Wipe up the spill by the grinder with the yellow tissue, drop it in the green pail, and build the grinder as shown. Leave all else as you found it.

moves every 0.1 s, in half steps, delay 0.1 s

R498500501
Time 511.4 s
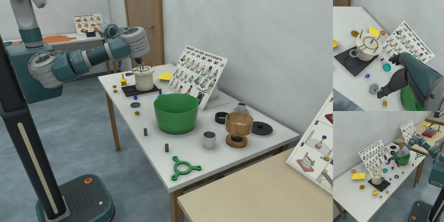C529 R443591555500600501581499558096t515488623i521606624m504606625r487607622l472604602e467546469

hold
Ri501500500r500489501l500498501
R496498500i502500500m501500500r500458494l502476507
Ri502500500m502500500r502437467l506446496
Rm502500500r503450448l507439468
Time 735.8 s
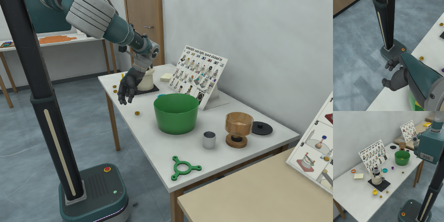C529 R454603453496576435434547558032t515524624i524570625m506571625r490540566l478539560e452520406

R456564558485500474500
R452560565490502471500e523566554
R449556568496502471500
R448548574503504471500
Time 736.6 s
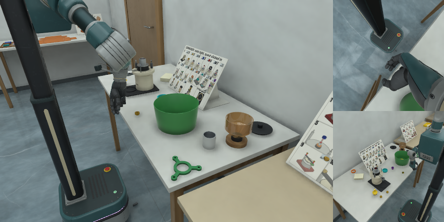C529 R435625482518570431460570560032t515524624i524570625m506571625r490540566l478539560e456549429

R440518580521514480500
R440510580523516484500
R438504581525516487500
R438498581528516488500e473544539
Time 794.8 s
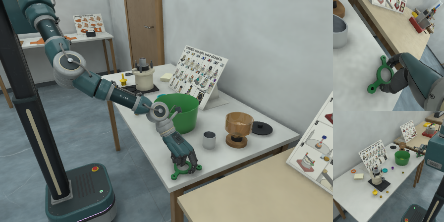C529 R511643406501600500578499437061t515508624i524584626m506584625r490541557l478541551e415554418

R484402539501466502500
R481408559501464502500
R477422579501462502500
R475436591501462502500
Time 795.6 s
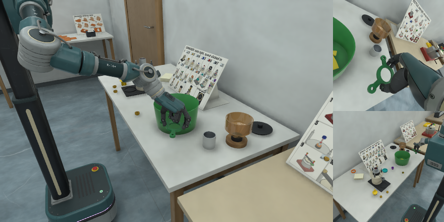C529 R503614436500600499599499483061t515508624i524584626m506584625r490542556l478542550e411534402

R471478607503462501500e513496504
R471478607501464502500e515502508
R470478605500464500500e515508512
R469480608503464501500
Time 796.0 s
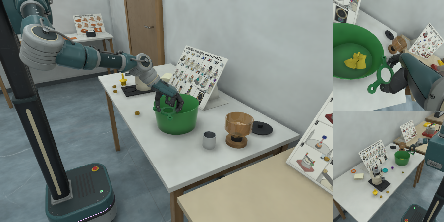C529 R497610458500600499599500510061t515508624i524584626m506584625r490542556l478542550e413535404

R469478608503462501500
R469480608501462502500
R471478607500464500500
R469478608500464500500
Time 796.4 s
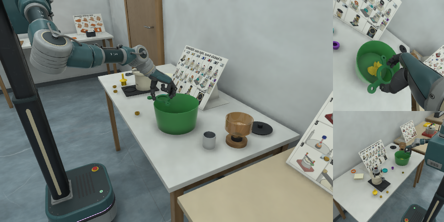C529 R491606480500600499593500537061t515508624i524584626m506584625r490542556l478542550e417541409

R469478608502464499500t499523498i499493500r500501500
R469478608503464501500
R470480605501464502500
R471478607500462500500
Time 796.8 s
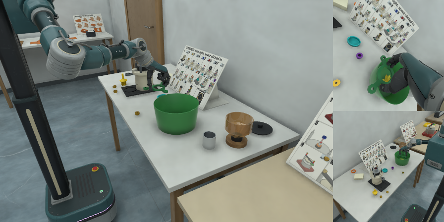C529 R485601503500600500580500560061t514508624i524584626m506584625r490543556l478542550e423548419

R471478607500462500500
R469478608503464501500
R468478606503464501500
R470478605500464500500
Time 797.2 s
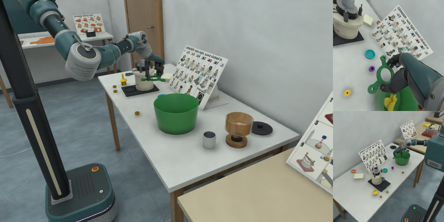C529 R479597525500600500561500579061t514508624i524584626m506584625r490543556l478542550e431554433

R471478607500464500500
R471478607500464500500
R470478605500464500500t501523497i499493499
R470478605501464502500
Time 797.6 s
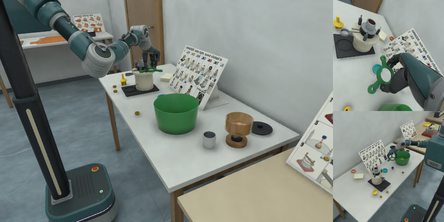C529 R474593548500600499538501593061t514508624i524584626m506584625r490543556l478542550e439556451

R469478608503464501500
R471478607502464499500
R470478605502464499500
R470476605500464500500
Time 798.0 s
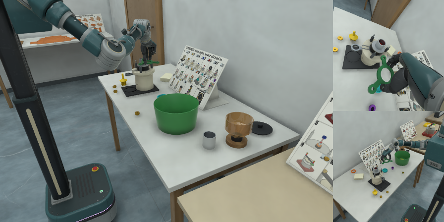C529 R468588570500600499512501599061t514508624i523584625m506584625r490543556l478542550e444554472

R468478606500464500500
R470482605502464499500
R473498597503466501500
R475512584501470502500
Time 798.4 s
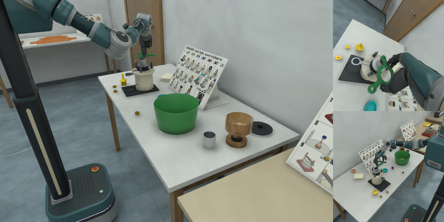C529 R462585592500600499485501599061t514508624i523584625m506584625r490543556l478542550e445549494

R484528553500478500500
R493534522
R498526501502496499500
hold
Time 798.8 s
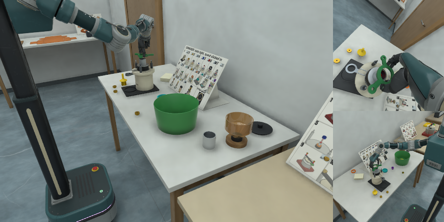C529 R460591602500600499473501596061t514508624i523584625m506584625r490543556l478542550e442548502

R497500499
hold
R496500500
R490502498502502495500
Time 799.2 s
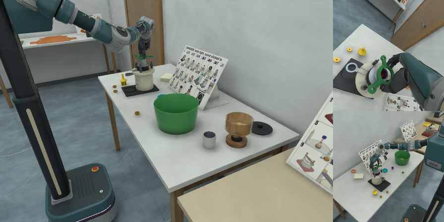C529 R459592602500600500472500596061t514508624i523584625m506584625r490543556l478542550e442548502

R485504497504502494500t502523498i499493500m500484497e503508483
R487506496
R495506498501500497500
R496506502
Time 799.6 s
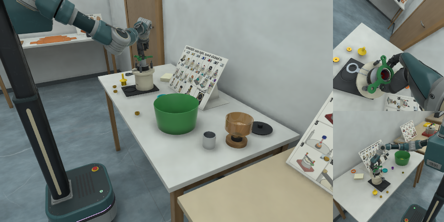C529 R458593601503600501473499596061t516508624i523584626m506583625r490543556l478542550e442550500

R496506502
R496508500
R497508499
R497510499
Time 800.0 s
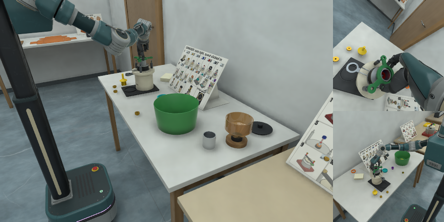C529 R458595601503600501473500596061t516508624i523584626m506583625r490543556l478542550e442550500

R497510499
R496512500
R498510501t499523498
R498506501
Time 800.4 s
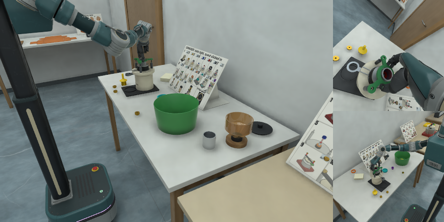C529 R458597601503600501473500596061t516508624i523584626m506583625r490543556l478542550e441551500

hold
hold
R496502502
R496504502500498500500
R496504502
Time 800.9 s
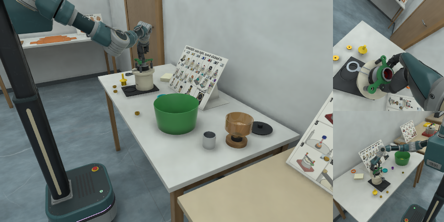C529 R458598601503600501473500596061t515508624i523584626m506583625r490543556l478542550e441551500

R498502501
R498506501
R497510499
R496508500
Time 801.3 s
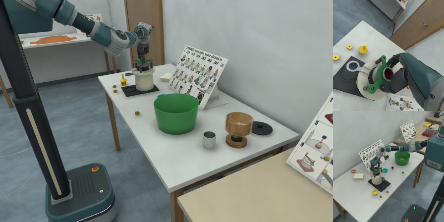C529 R458599601503600501472500596061t515508624i523584626m506583625r490543556l478542550e440551500

hold
hold
hold
R498512501
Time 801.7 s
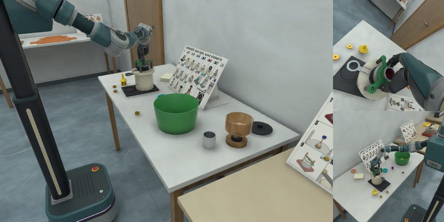C529 R458600601503600501472500596061t515508624i523584626m506583625r490543556l478542550e440552500

R497522499
R497518499
hold
hold
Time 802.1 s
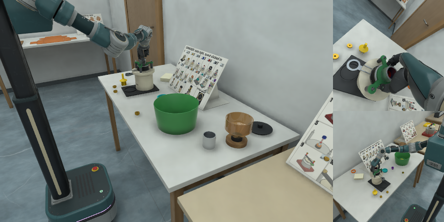C529 R458603601503600502472499596061t515507624i523584626m506583625r490543556l478542550e439553501

R497506499t500518499i499495500m500489498
R497504499t500506500i500498500m500496500
Rt500499500i500501500m500501500
Rt500499500i500502500m500501500
R497504499t500499500i500502500m500502500
Rt500498500i500503500m500503500
Rt500495500i500506500m500508501r500499501l500499501
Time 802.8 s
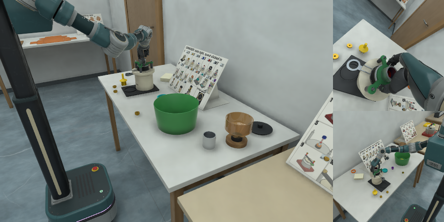C529 R458603601503600502472499596066t515504624i523586626m506585625r490543556l478542550e439553501

Rt500495500i500506500m500509500r500498504l501497503
Rt500498500i500505500m500506500l500499504
Rm500502500r500499507l500499503
Rl501500505
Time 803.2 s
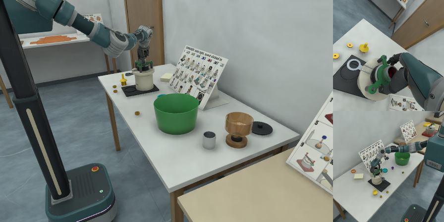C529 R458603601503600501472499596078t515500624i523593626m506594625r490541561l478540554e439553501

Rm500499500r500500504l501499504
R498494501t500502500i501499500m500497500r500500503l501500504
R498476501t500508500i501493500m500492500l500500502
R491460500t500512500i500489500m500488500
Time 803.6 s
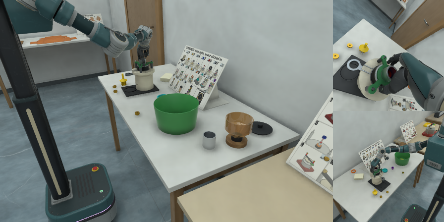C529 R458602601503600501472500596072t515503624i524591626m506590625r490540566l479539559e440552501

R465454493500502500500t500511500i500489500m500488500
R435460486500506500500t500510500i500489500m500490500
R410480481498508501500t500503500i500495500m500495500
R395500479499510503500t500502500i500496500m500497500
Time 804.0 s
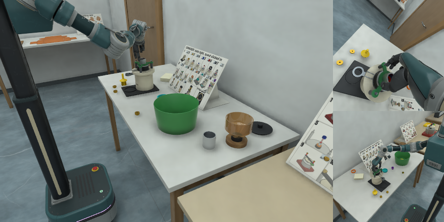C529 R446594599503600501475499597046t515516625i524577626m506577625r490540566l479539559e440555495

R391514479499512503500t500503500
R393522480499514503500t500504499i500496499m500497499r500500499
R401536481496514502500t500501500i500499500m500499500r500499500
R408552482496512502500t500501500
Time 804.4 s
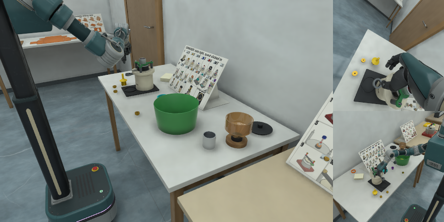C529 R425598594501600501485500599041t515518624i524574625m506574625r490540566l479539559e432564490

R422572483498510501500i500501500
R439588486
R457598490500502500500r500501500
R470604495
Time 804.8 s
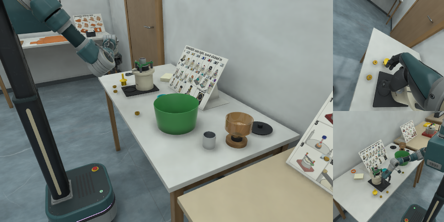C529 R412616592501600500490500599041t515518624i524575625m506575625r490540566l479539559e422572486

R483602497
R492592497
R497572499
R497552499
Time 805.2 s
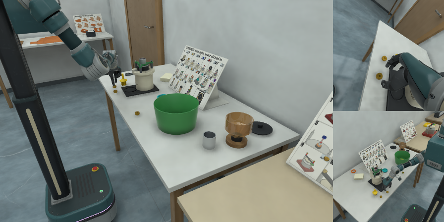C529 R410634591500600499490501599041t515519624i524575625m506575625r490540566l479539559e417575486

R497526499
R497508499
hold
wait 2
R499514503
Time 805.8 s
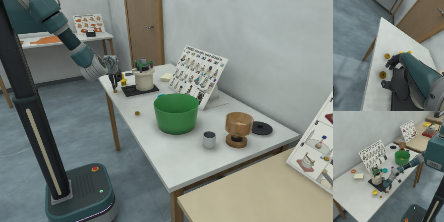C529 R409639591501600500490500599041t515519624i524575625m506575625r490540566l479539559e416576486

R500530504501500502500t500503500i500498500m500497500
R499536503i500499500m500498500e499498512
R498532501t501510499i499495500m500495499r500500498l500500499
R500524500t500501500i500499500m500499500r500499500l500500501
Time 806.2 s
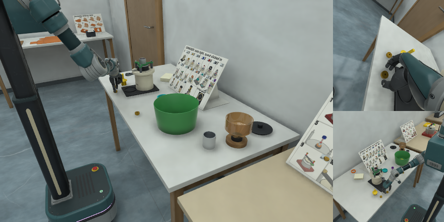C529 R410644592500600500490500599038t515520624i524574625m506573625r490540566l479539559e415576488

R497518499t500507499i500496500m500496499r500500499l500500499
R499512498t499497500i501501500m500501500r500500501l500500501
Rm500502501
Rt499496501
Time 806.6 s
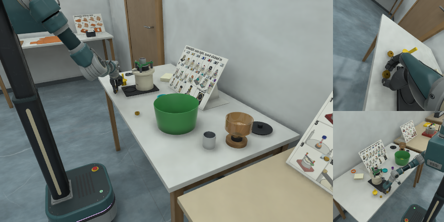C529 R410646592499600501490499599031t516524624i524571625m506570625r490540566l478539559e415575489

Rt499496501i500502501
Rt499500501i500500501m500499501
Rt499503501i500497501m500496501
Rt499504500i500496500
Rt499506500i500495500m500495500
